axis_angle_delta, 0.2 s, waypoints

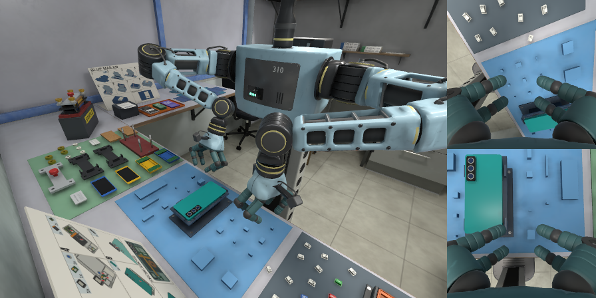R 350 -77 81, 44 -2 -90, -1 -100 2, 40, tips 18 -28 112, 19 28 112, -19 27 112, -19 -27 112. L 400 193 110, 0 0 -100, 94 -34 0, 40, tips 19 28 112, 19 -28 112, -19 -28 112, -19 28 112. Base. Camera 725 354 506, -64 -57 -52, -67 74 0

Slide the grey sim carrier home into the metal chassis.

right position: 3.1 -7.7 2.5; rotation: 0.03 1.00 -0.04 13.9; gripper: 4.0; thumb: 0.0 0.0 0.0; index: 0.0 0.0 0.0; middle: 0.0 0.0 0.0; ring: 0.0 0.0 0.0
left position: 0.0 -0.1 0.0; rotation: 0.99 -0.13 0.00 0.1; gripper: 4.0; thumb: 0.0 0.0 0.0; index: 0.0 0.0 0.0; middle: 0.0 0.0 0.0; ring: 0.0 0.0 0.0
base: 0.0 0.0 0.0
